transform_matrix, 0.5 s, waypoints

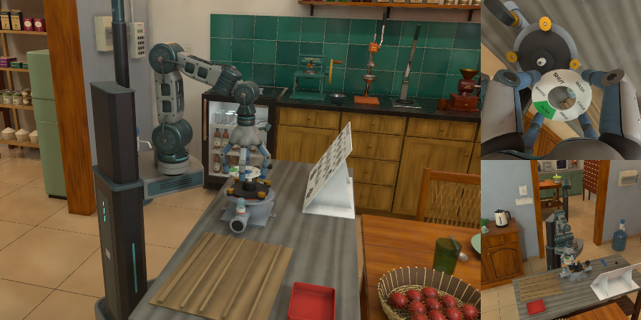R 154 -357 200, 0 -1 -100, -68 -73 1, 105, tips 0 -61 157, 63 0 158, 0 63 158, -61 0 158. Base. Camera -637 -1403 705, 56 76 -34, 81 -58 3
matrix: 0.733 -0.681 0.001 0.154 -0.681 -0.733 -0.008 -0.357 0.006 0.005 -1.000 0.200; gripper: 0.105; thumb: 0.000 -0.061 0.157; index: 0.063 0.000 0.158; middle: 0.000 0.063 0.158; ring: -0.061 0.000 0.158
base: 0.000 0.000 0.000

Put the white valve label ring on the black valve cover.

matrix: 0.737 -0.676 0.001 0.208 -0.676 -0.737 -0.001 -0.313 0.002 0.000 -1.000 0.175; gripper: 0.090; thumb: 0.000 -0.048 0.157; index: 0.042 0.001 0.156; middle: 0.003 0.042 0.156; ring: -0.044 0.001 0.157
